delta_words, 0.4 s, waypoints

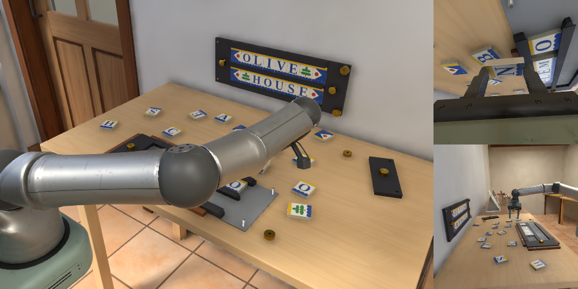R 113 580 853, -35 83 44, -78 0 -62, 57. Base. Camera 1512, 0 53 85, 100 0 0

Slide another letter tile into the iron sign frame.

R left 5 down 27 near 78 ccw 15 close 10
